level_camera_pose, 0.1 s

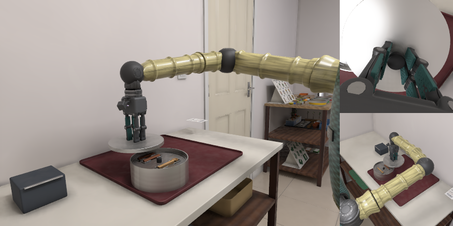R -136 222 815, -1 100 1, -73 -1 69, 29. Base. Camera 361, -1 17 99, 100 4 0
R466556454499600501427499569029 B500500500

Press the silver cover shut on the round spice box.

R476556445500600501427500569000
